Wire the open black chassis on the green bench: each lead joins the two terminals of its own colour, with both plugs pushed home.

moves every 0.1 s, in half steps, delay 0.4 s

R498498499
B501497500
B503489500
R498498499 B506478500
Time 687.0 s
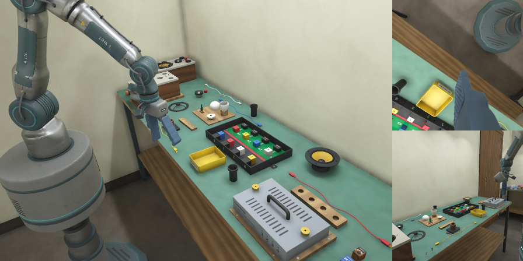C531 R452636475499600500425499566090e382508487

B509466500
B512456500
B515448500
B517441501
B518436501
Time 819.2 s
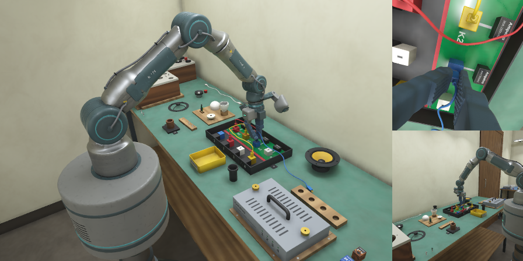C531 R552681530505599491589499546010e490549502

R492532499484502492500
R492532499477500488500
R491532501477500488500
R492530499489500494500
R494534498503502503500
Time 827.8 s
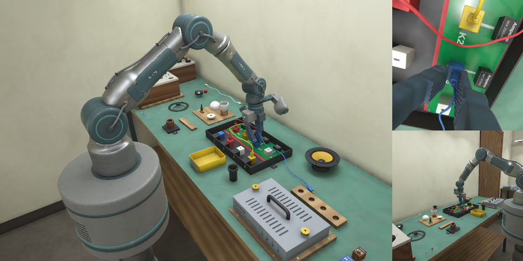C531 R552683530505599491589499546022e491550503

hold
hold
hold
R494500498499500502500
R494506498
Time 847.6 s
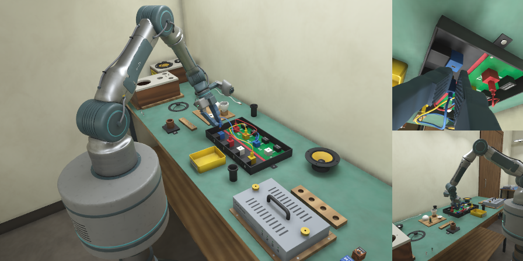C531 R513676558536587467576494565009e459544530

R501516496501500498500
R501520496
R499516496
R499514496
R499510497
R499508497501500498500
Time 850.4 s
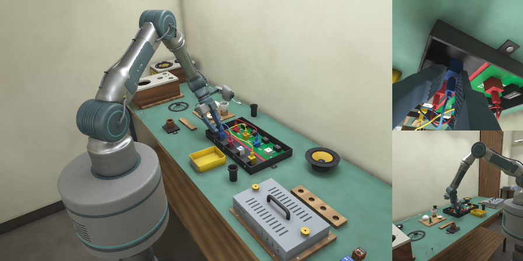C531 R513683558537587467576492565019e460548532

R503494491523516525500
R503494492522516522500
R501496492520514517497
R498496493511508510500
R493498496
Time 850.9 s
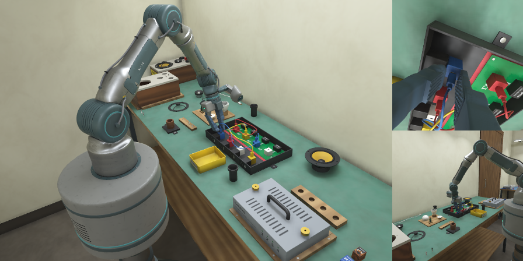C531 R514681557516597481585496553019e466543524

hold
hold
hold
R499498497500500500484
hold
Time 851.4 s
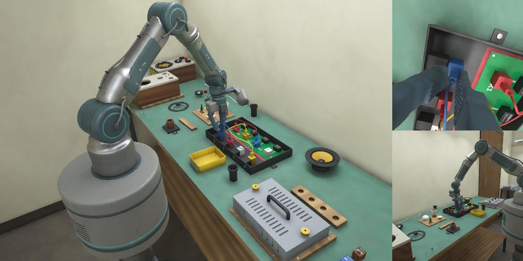C531 R514681555505599491589500546016e471541518

hold
hold
R497498497
R497506497
R497514497
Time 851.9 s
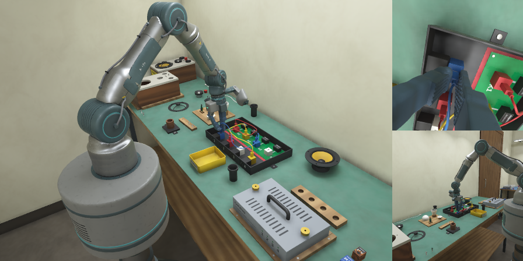C531 R514681556505599491589500546010e471541518

R497518495505500504500
R497524495509500505500
R497528495511500506500
R497532495507500504500
R497534495496500499500
R495534496484500492500
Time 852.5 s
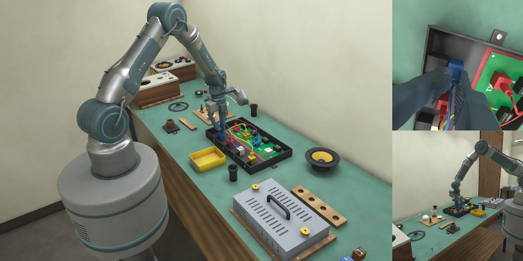C531 R514681556505600492589499546010e471541518

R494534498475500487500
R494534498478500489500
R495532496489500494500
R497536495503500503500
R498540493514500509500
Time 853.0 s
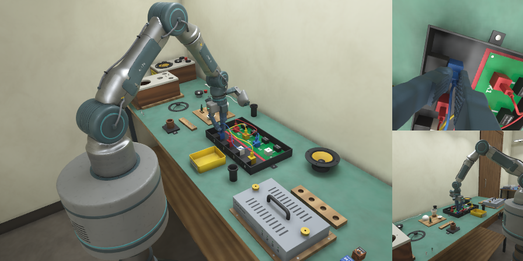C531 R514681556504600493589500546010e472542518

R499542491516500508500
R499542491
R498542493498500499500
R500542494494500498500
hold
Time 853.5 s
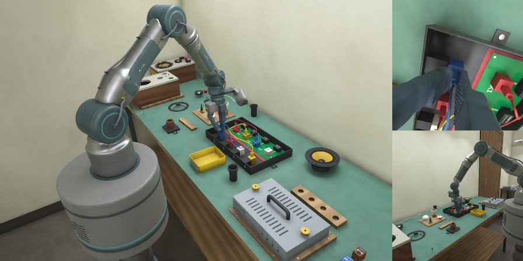C531 R514682556506599489589500547010e471543520

R500542494
hold
R500542494496500499500
R500544494492500497500
R499546496491500495500
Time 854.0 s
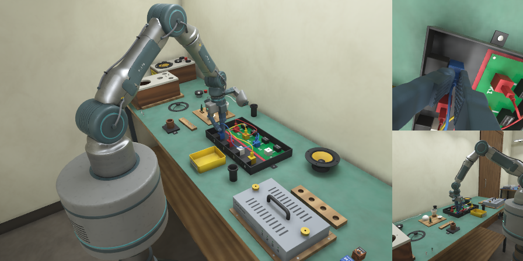C531 R514682556505600492589500546007e472543519

R500546494498500499500
R500544494509500505500
R500534494507500504500
R500522494497500501500
R499510496492500497500
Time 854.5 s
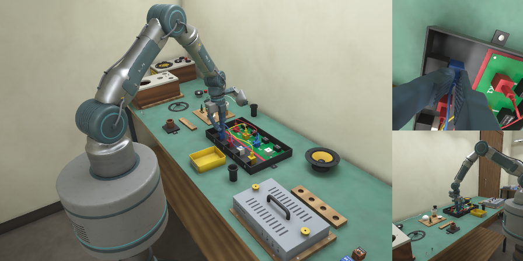C531 R514682556506599489589499546007e471543520

R499498496
R499496496
R499494496
hold
hold
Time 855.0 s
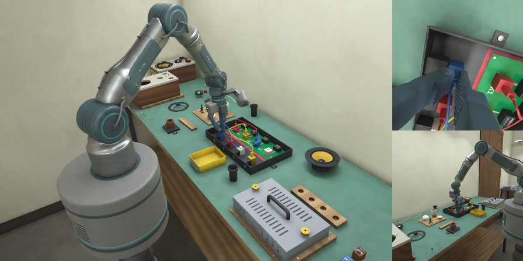C531 R514682556504600491589500546007e471542519

R499496496500500500511
R499494497500500500513
R497482503
R494466511500500500515
R489450520
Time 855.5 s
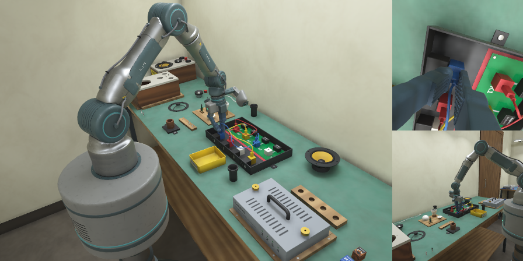C531 R514682556505599491589500546010e471542519

R490440524500500500503
R487426527
R487418527
R486414525
R487416519
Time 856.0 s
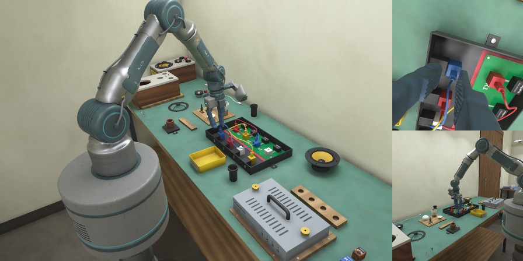C531 R513675558505599491589500546028e469539518

R491426514
R494438506500500500503
R497454501500500500503
R498468499500500500503
R500484500
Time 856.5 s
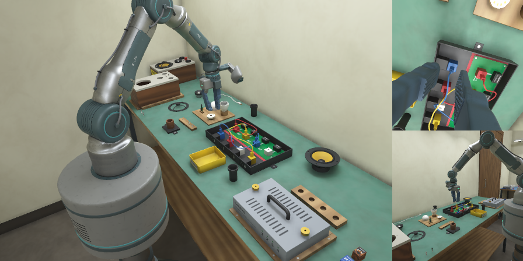C531 R510654565505599491589500546028e461530514

R499492497
R499498497
hold
hold
hold
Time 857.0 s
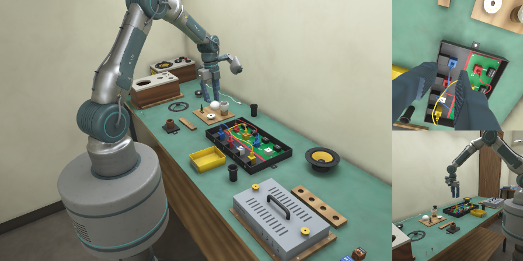C531 R509646566505599491589500546031e457526511

hold
B502504500
B507512500
B512522500
B517531500
B521538500
B524545499
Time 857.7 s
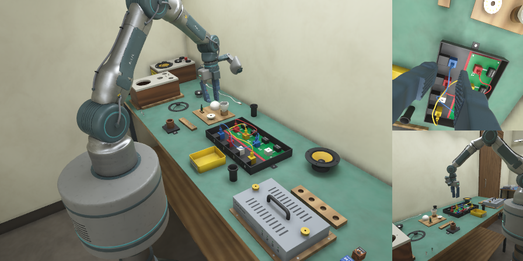C531 R509646566505599491589500546031e457526511

B527551499
B531557500
B533560500
B534563500
B534564500
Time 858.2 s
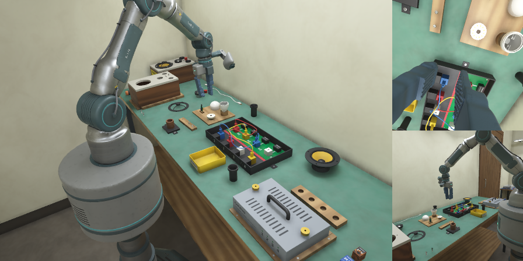C531 R502646586505599491589500546031e451526529

B534563500
B533561500
B532558499
B530554499
B526548500
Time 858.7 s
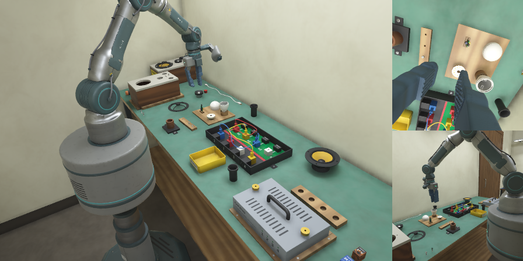C531 R489646620505599491589500546031e439526562

B522541500
B518534500
B514526500
B509517500
hold
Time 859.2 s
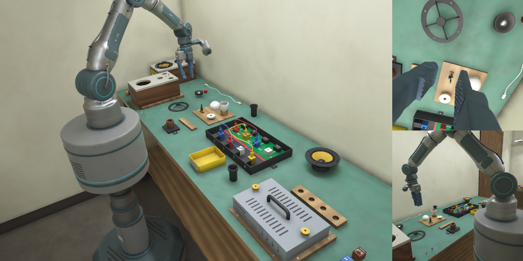C531 R478646650505599491589500546031e427526593

hold
hold
R518496496501502498500 B500500500
R536494493
R544496487499488497500
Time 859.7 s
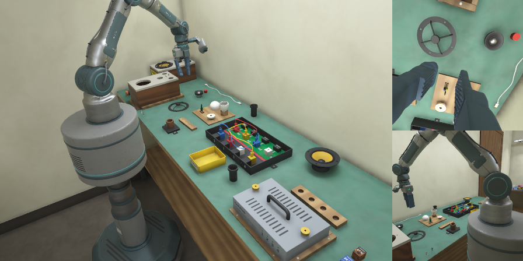C531 R475646660505599491589500546031e422525605

R540498486494470498500
R539500485488456498500
R538502487486450498500
R535504489484446499500
R533504488483444501500
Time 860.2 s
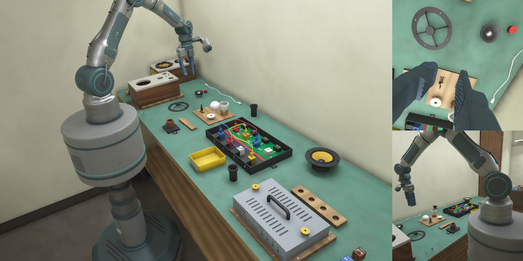C531 R482645658507599490587499550031e425527605

R532506487482444503500
R531506489482446503500
R529506489480446504500
R529506489480446504503
R528508490479446506500
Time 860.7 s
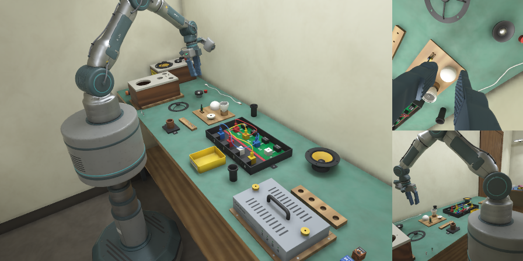C531 R492647655513597482555508583031e429531607

R527508490477446507500
R527508490477448507500
R525508489476448509500
R525508489475448511500
R525508489475448511500
